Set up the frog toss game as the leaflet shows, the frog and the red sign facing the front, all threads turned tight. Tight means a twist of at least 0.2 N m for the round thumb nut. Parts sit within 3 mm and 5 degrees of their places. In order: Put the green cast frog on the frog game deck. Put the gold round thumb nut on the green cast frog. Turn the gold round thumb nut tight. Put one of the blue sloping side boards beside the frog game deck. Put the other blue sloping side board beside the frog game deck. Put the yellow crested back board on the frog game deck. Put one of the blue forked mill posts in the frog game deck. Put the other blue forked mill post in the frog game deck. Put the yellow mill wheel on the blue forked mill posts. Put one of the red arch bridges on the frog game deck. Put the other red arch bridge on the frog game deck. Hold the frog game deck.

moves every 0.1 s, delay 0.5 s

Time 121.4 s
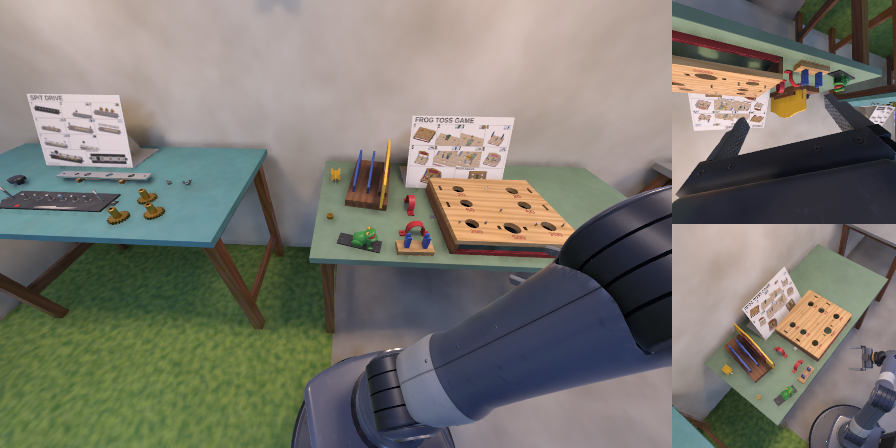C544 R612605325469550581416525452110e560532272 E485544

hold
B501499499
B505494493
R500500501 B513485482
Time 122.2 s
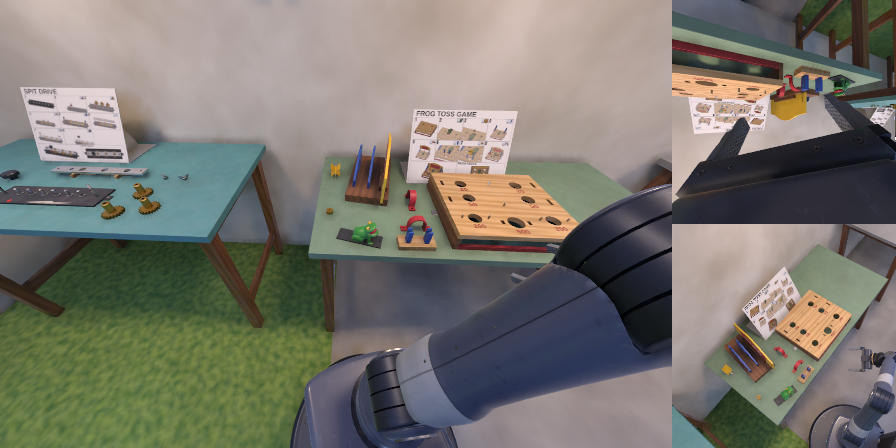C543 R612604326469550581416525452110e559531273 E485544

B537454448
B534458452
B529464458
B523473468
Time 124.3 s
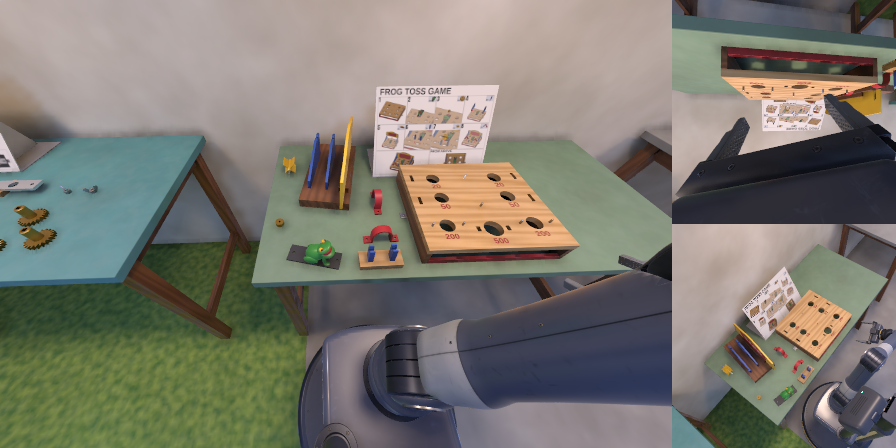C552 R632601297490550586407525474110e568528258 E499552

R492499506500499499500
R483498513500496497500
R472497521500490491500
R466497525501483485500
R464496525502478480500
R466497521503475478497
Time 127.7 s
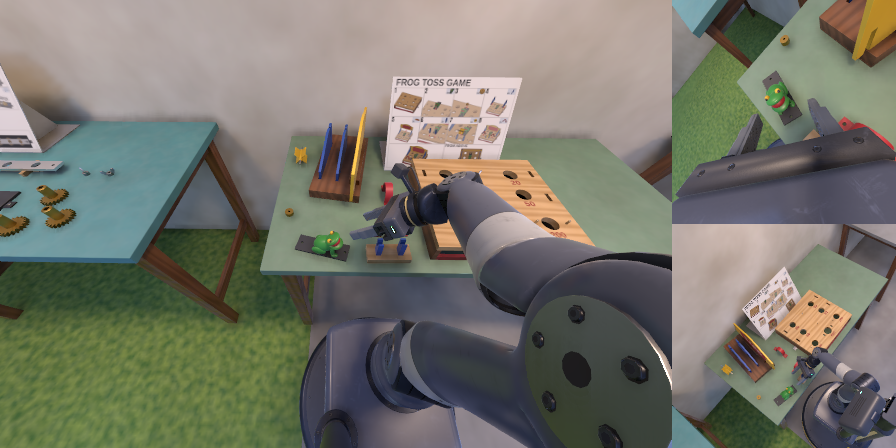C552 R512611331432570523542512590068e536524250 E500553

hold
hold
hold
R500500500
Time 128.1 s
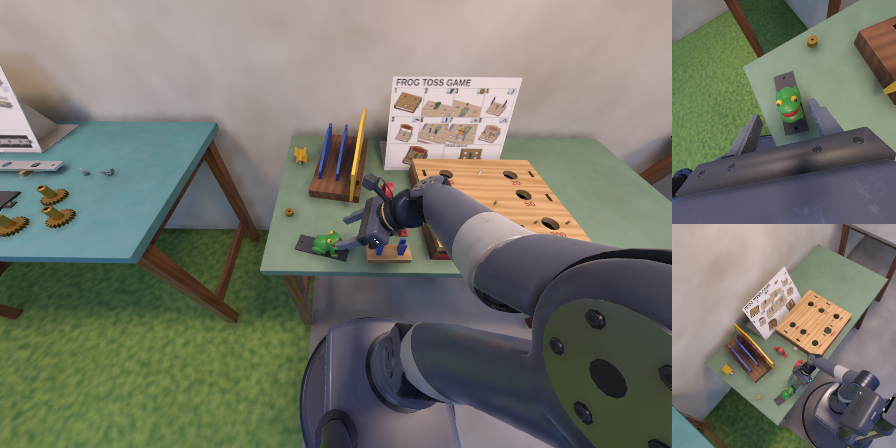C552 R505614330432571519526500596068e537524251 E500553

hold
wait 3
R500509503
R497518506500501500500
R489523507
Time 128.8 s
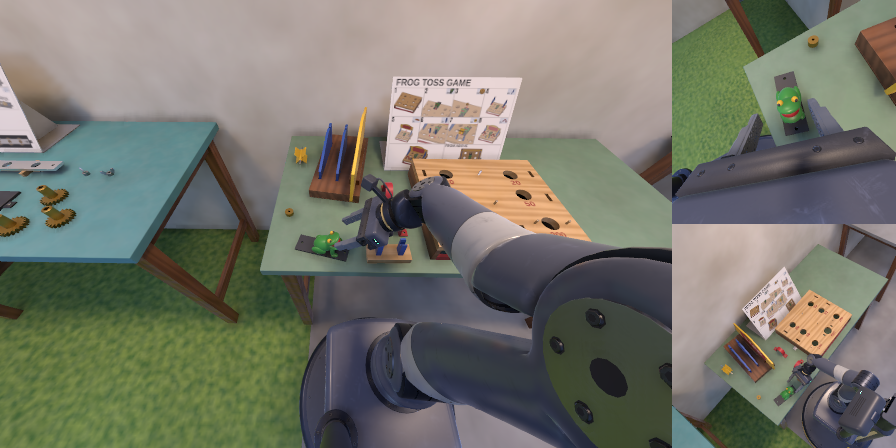C552 R505614330432571519527500596068e537524251 E500553

R482525506
R481525505
R484520504
R489513503
R494507502
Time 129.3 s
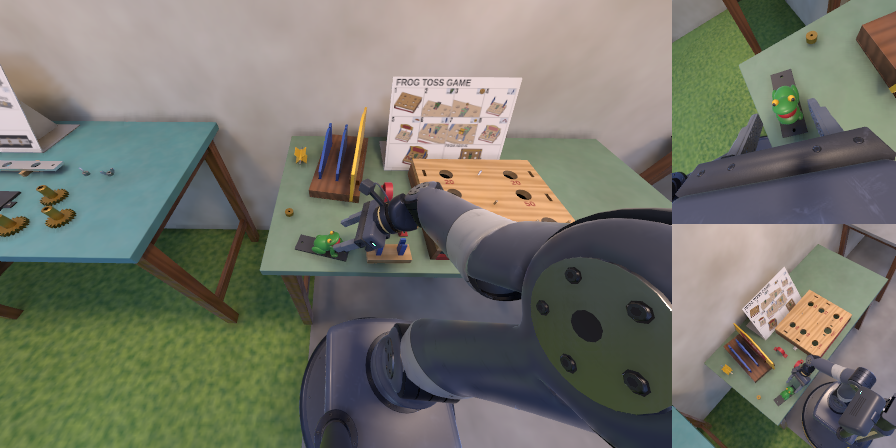C552 R503621332432571519527500596068e538523258 E500553

R498503501
hold
hold
R500500500500500500460
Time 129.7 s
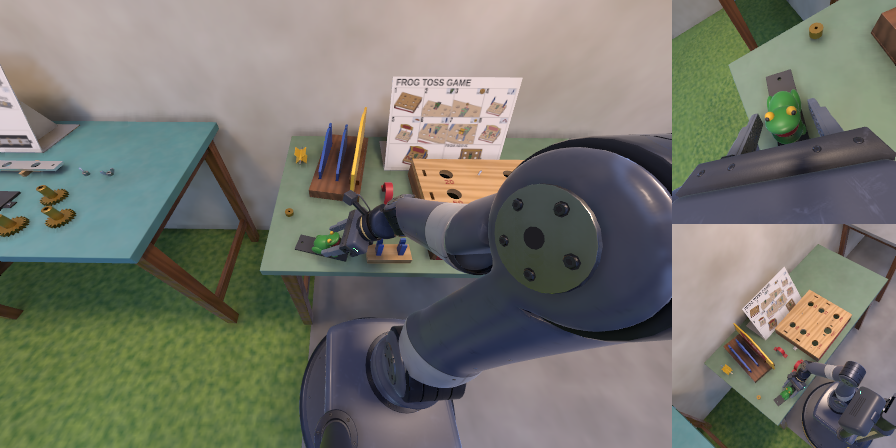C552 R496630334432571519527500596068e538523269 E500553

R500500500500500500460
R500499500500500500460
R501499500500500500460
R501500499500500500460
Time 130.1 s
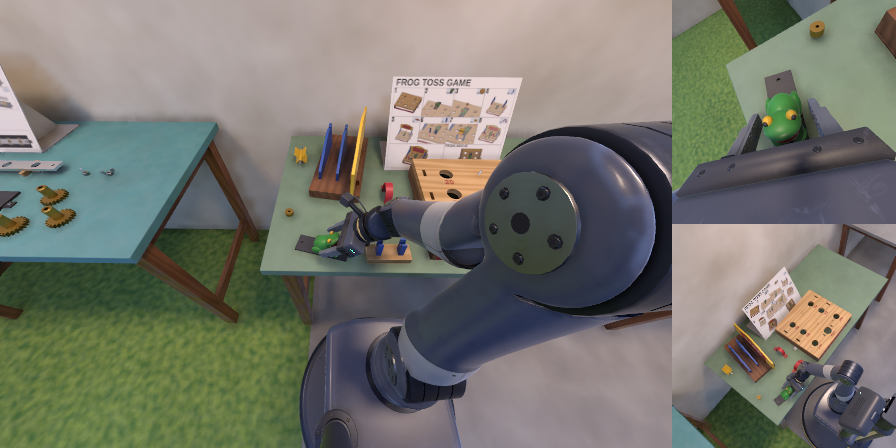C552 R495631334432571519527500596068e538523271 E500553

R501500500500500500490
R500500500500500500490
R500500500500500500490
hold
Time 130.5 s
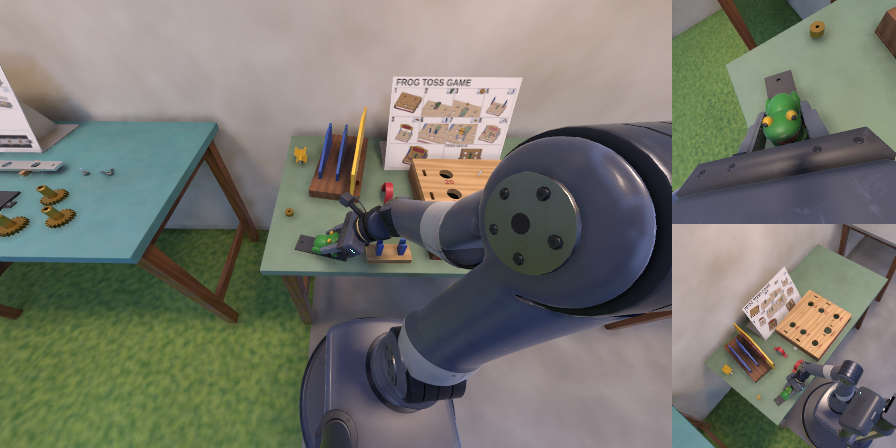C552 R495631334432571519527500596044e538523271 E500553

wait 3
R501491500
R503481500500501500500
R509469503500503501500
R517460506500505501500
R528457510500509501500
R538458515501513501500
R546464519501517500500
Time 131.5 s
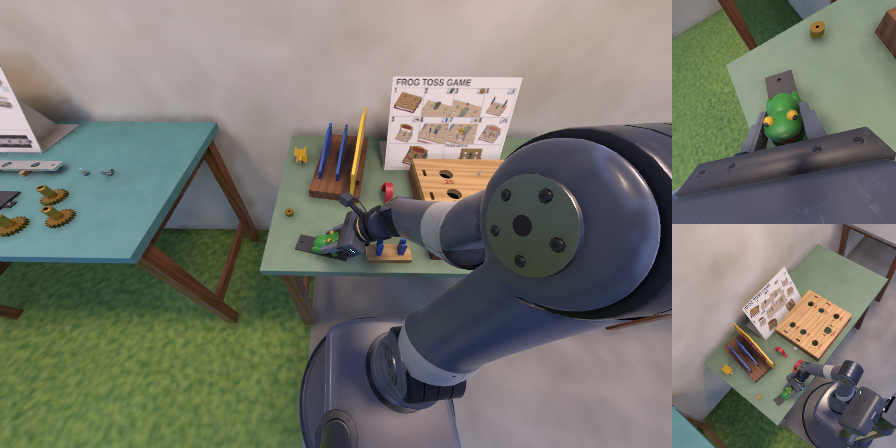C552 R495629334432571519527500596044e538523266 E500553

R552470520500519500500
R555476522500519501500
R558481523500520500500
R561487524500521500500
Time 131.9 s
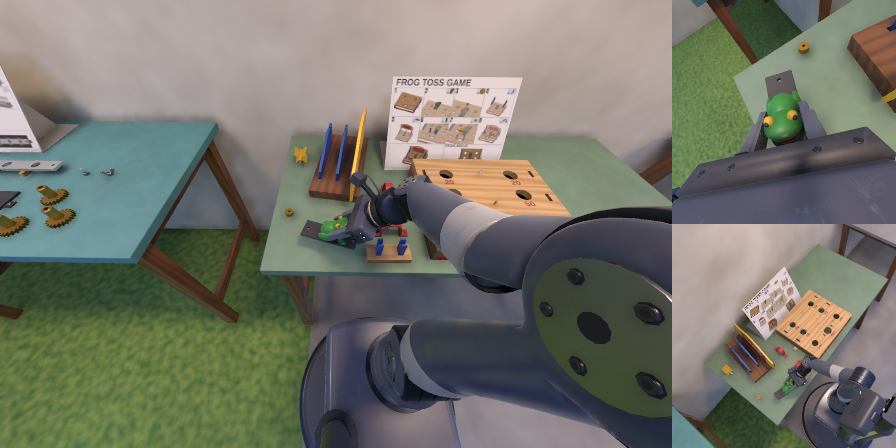C552 R505612337434571526538501593044e538524251 E500553

R562492525501521500500
R562497525501521500500
R563500524500521500500
R562503523500520500500
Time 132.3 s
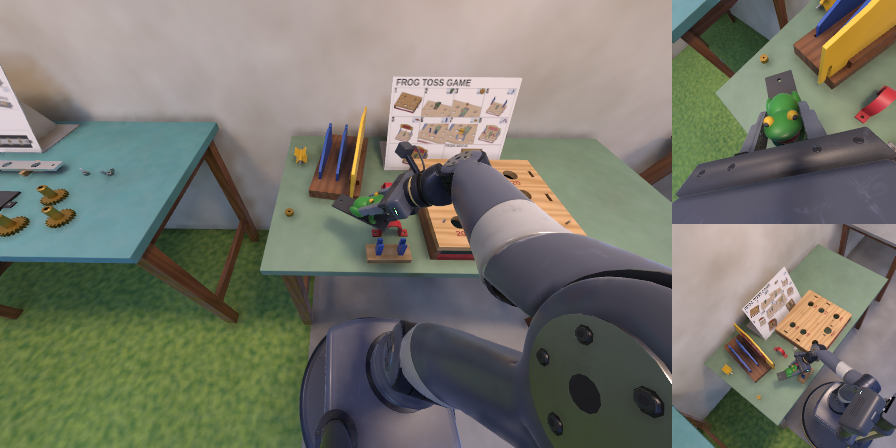C552 R527601346444571543562501579044e533524249 E500553

R563505522501519500500
R563506521501518500500
R563506521501518500500
R563507520501518499500
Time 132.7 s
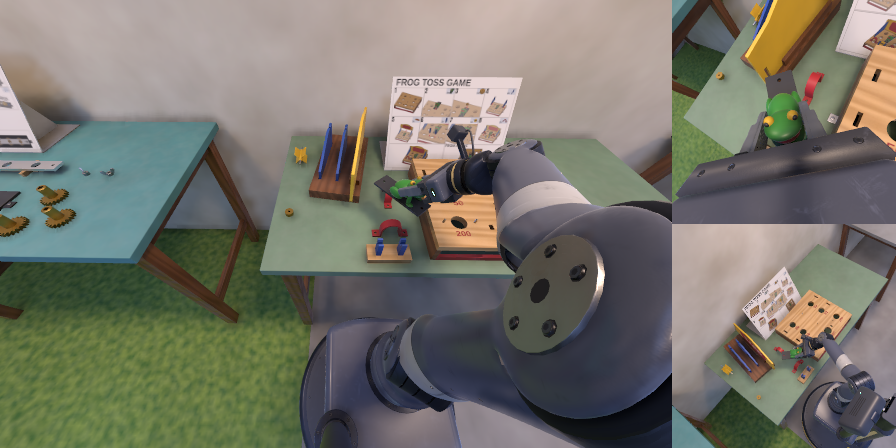C552 R554598355460571558583501556044e536523258 E500553

R562507519500517499500
R556505516500515500500
R549505514501513500500
R539504511501510500500
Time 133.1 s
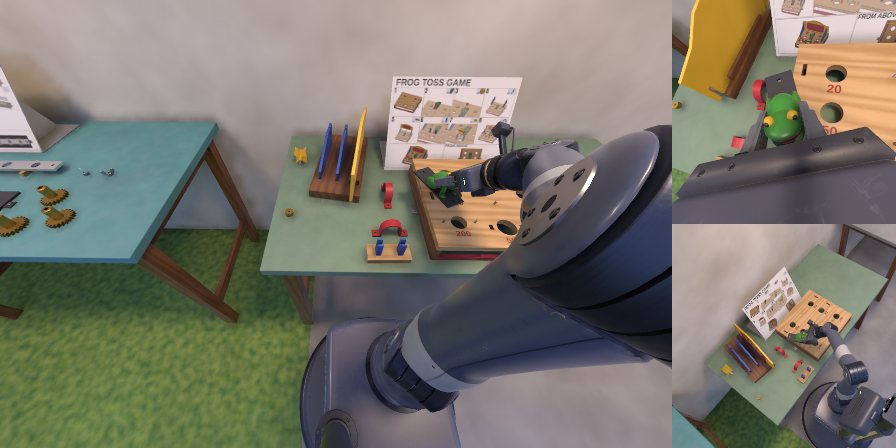C552 R581601364477571567595501531044e545524270 E500553

R529503508501508500500
R519502504501505499500
R510501502
R505499500501501500500
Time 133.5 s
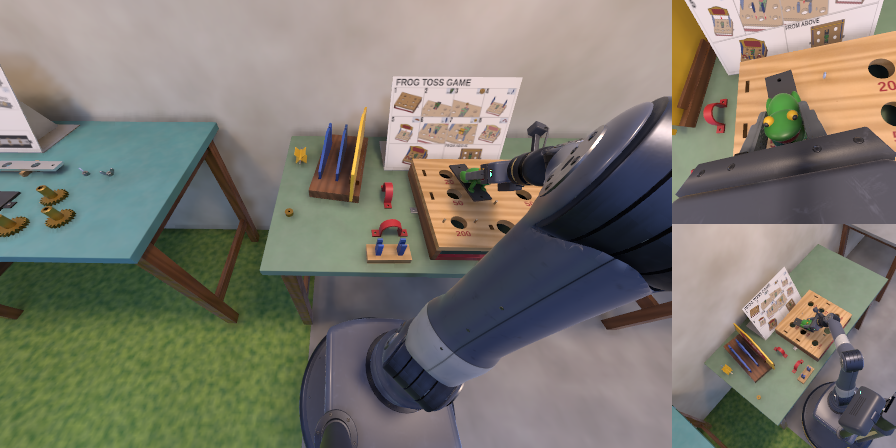C552 R606605371494571570600501508044e556526279 E500553

hold
hold
R499498500
hold
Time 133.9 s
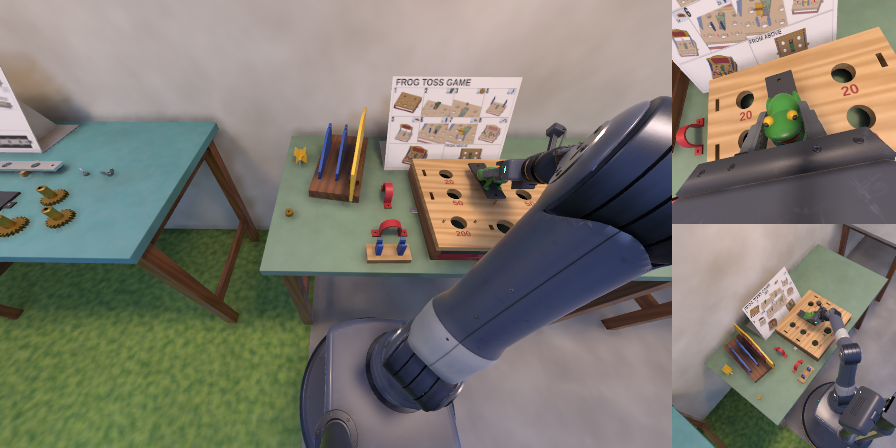C552 R617607374501571570600500499044e560528283 E500553

hold
hold
hold
hold
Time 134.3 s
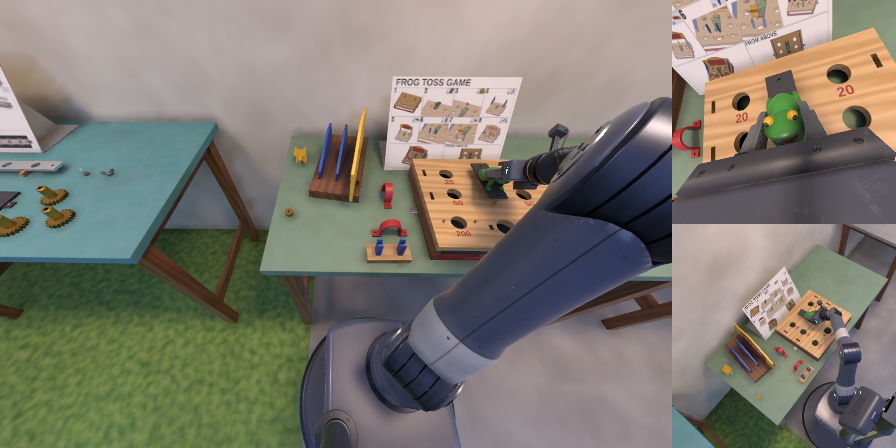C552 R617607374501571571600500498044e561528283 E500553

hold
R500497498
hold
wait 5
R502501497500501499500
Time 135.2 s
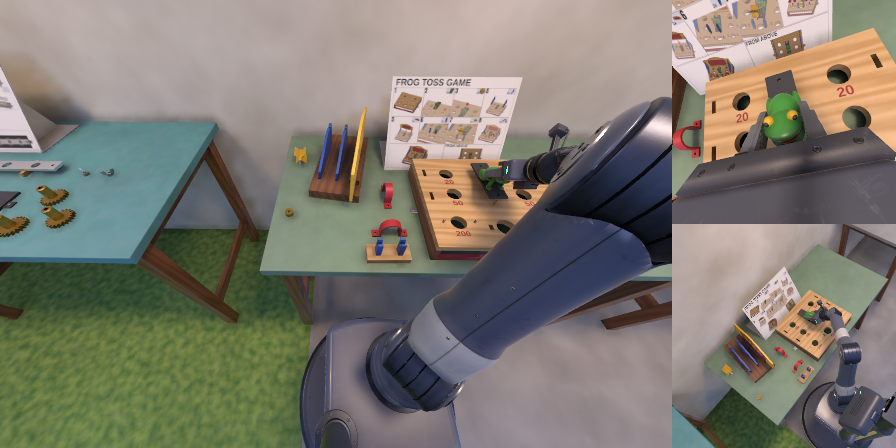C552 R618607374501571571600500498044e560528282 E500553

R504503495
R503503496501501499500
R502503499
R500504499
R500505499
R500507499
R500507499
R499505499500500500500
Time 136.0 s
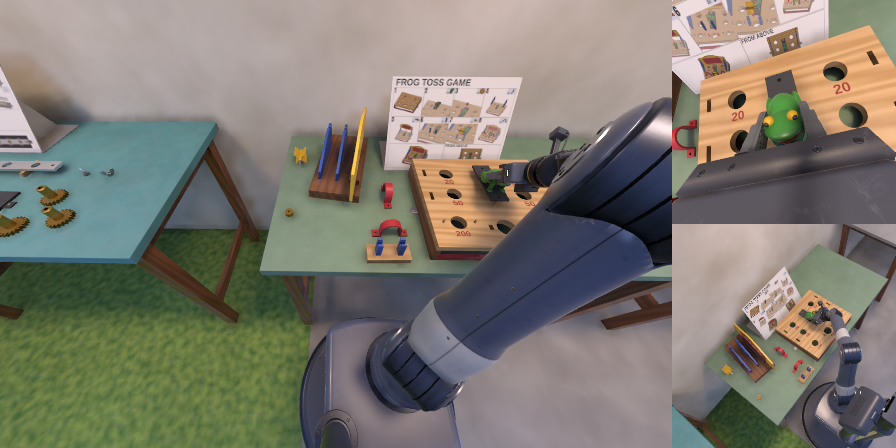C552 R619608373503571571600499497044e561528283 E500553

R499503499
hold
hold
R500501500500500500514
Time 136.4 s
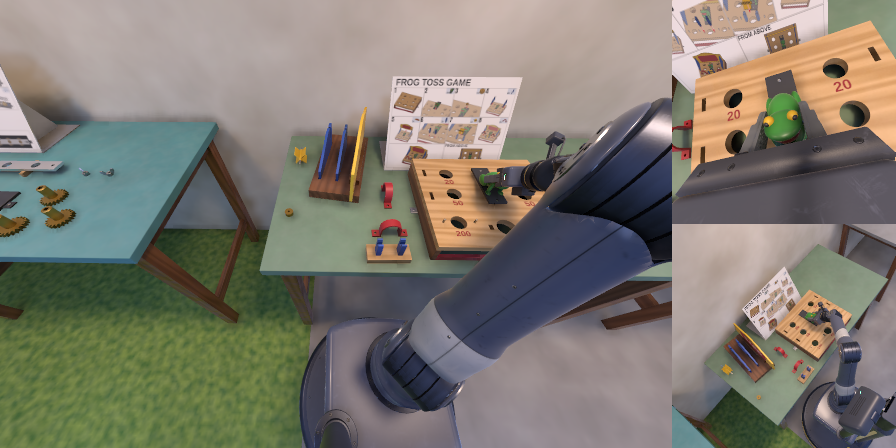C552 R619612373503571571600499497044e562529284 E500553

hold
hold
hold
hold
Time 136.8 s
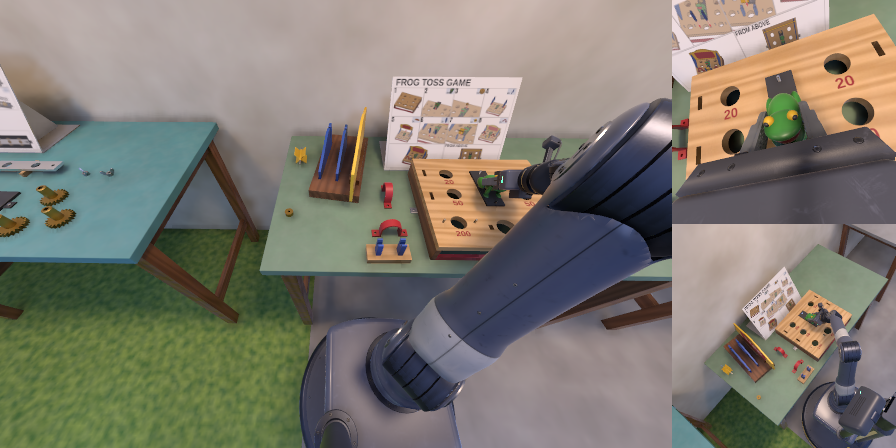C552 R619613373503571570600499496044e562529284 E500553

hold
R500492493
R500484486
R499476479
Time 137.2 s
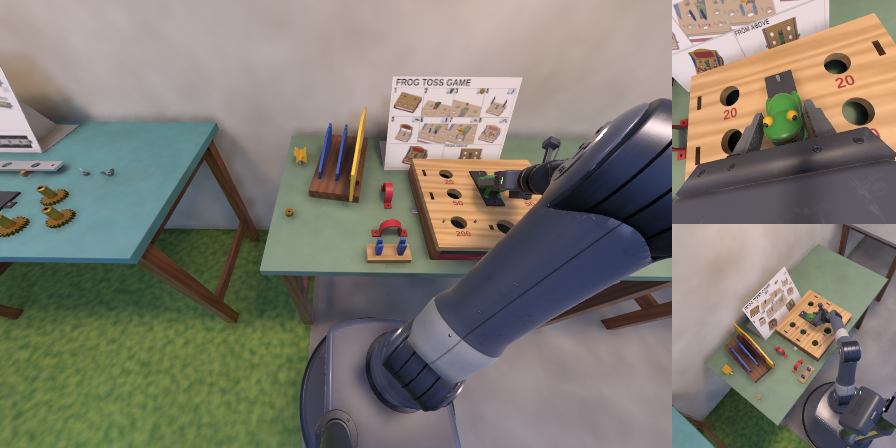C552 R619614373503571570600499496058e563529284 E500553

R499472476
R498473477
R497478482500499500500
R488484491499495498500
R477487498498490496500
R462485501496483494500
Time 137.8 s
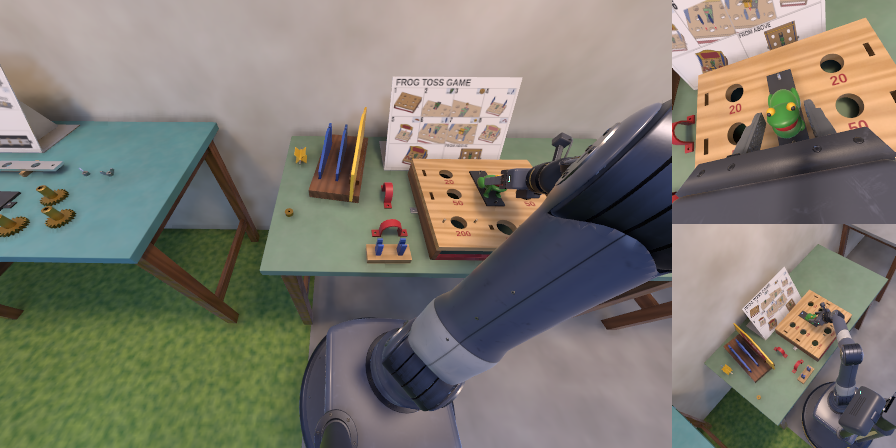C552 R618606367503571571600499496058e557526277 E500553

R451483502495477491500
R443482502495472489500
R439484502495469488500
R438486502496468488500
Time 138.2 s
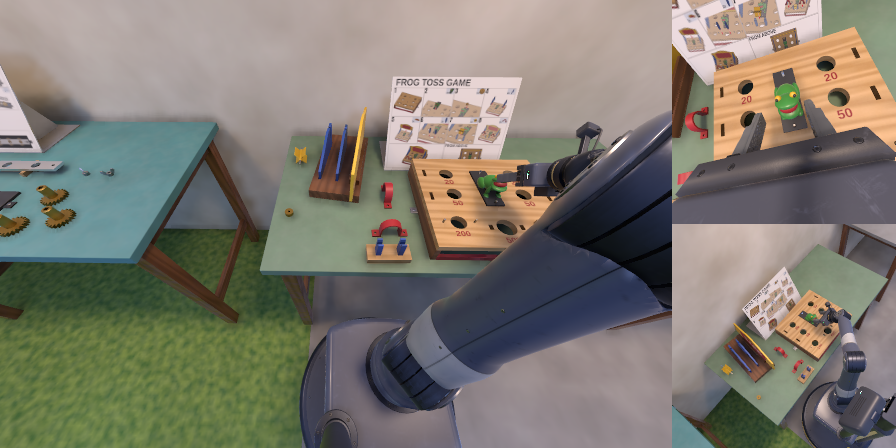C552 R615597361501571570600497502058e551524272 E500553

R437488502496467488500
R436492502497467488500
R437496501498467489497
R438500501498466489500
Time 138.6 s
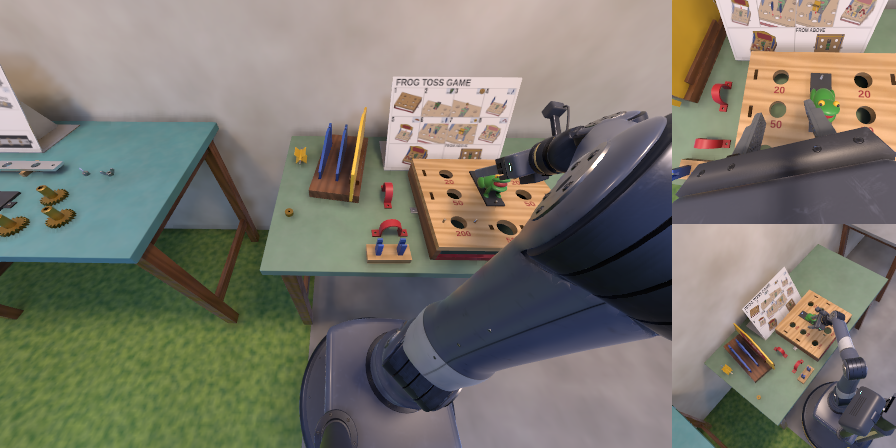C552 R593590362487577562591485538058e542523267 E500553

R440504501498466489500
R442509501499467489500
R442512500499467489500
R444516500499466490500
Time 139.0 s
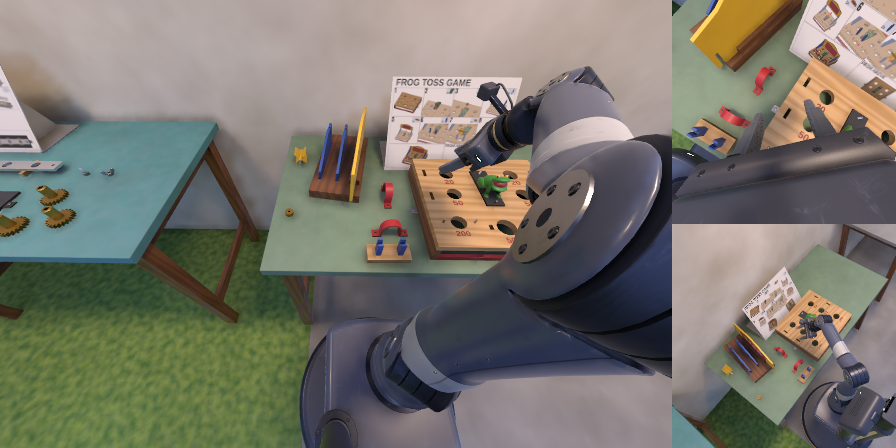C552 R566586363476584548559474576058e539523263 E500553

R446519500500466491500
R447522500500466491497
R448524500501466491500
R449526500501467491500
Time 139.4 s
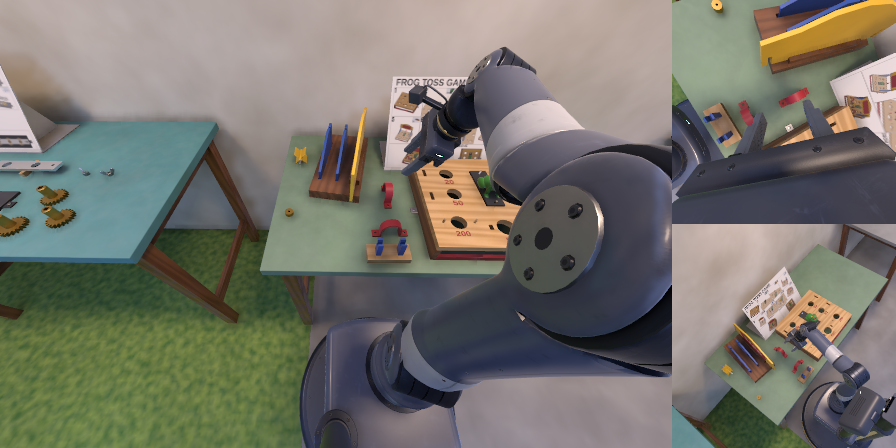C552 R540588364471590531509470595055e539523265 E500553

R450527499501467491500
R451528500501466491500
R452529500501466492500
R454529499501466492500
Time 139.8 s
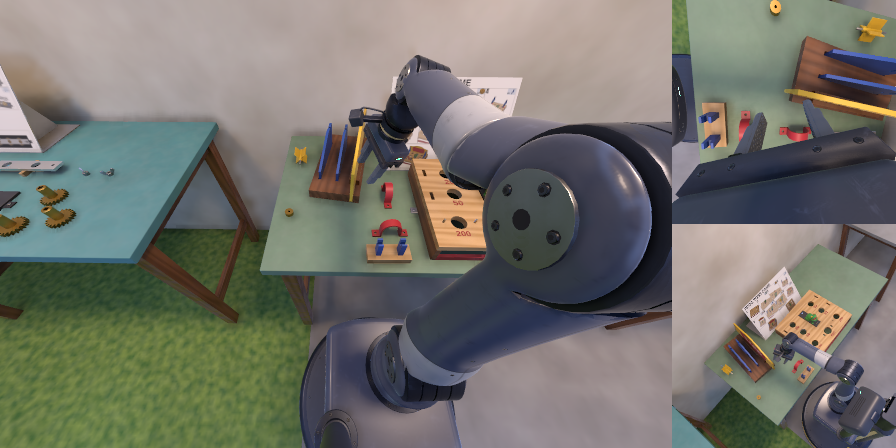C552 R516597365473595516457474586052e537524275 E500553

R457528499501467492500
R458528500502468492500
R460527500502469493500
R467523500501475494500
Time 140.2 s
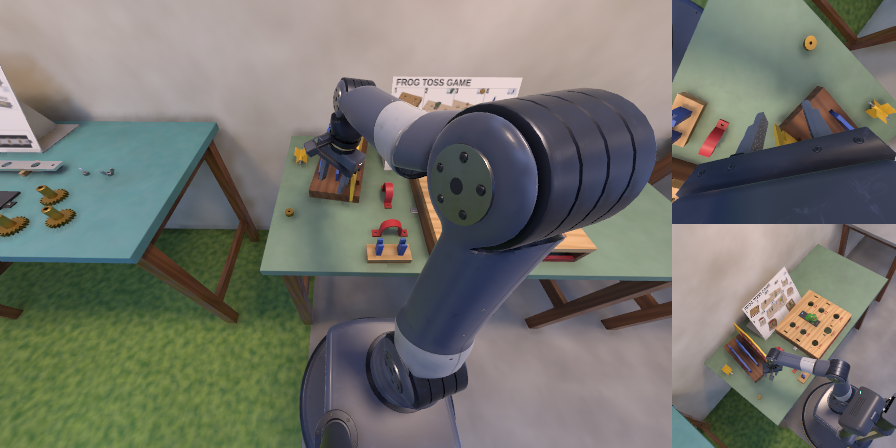C552 R495609365482598504417483553052e529527288 E500553

R476518500501483496500
R485512499501490498500
R493506499501495499500
R498502500500498500500
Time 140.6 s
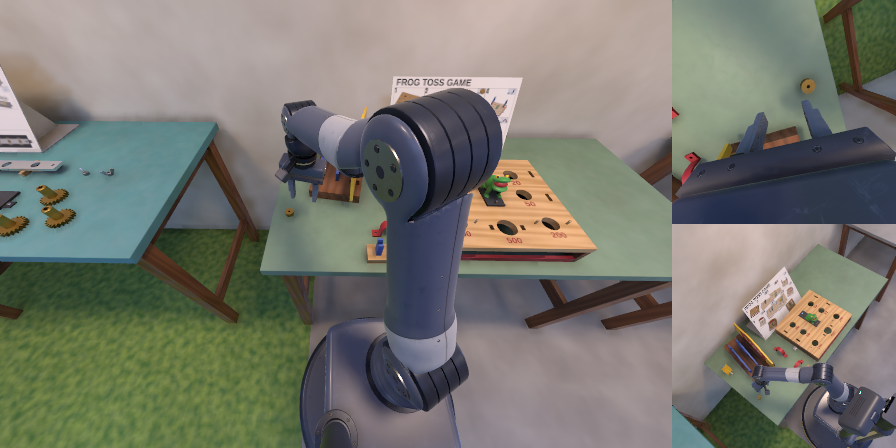C552 R476622366495600500400495505052e516534299 E500553

R500500500
hold
hold
hold
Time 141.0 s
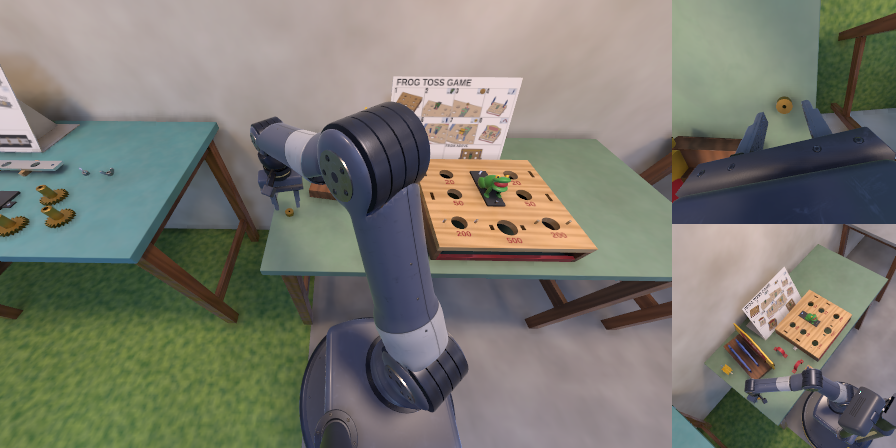C552 R466629366501600500402501482052e510538302 E500553

hold
R502499500
hold
R502499499
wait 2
R501499500
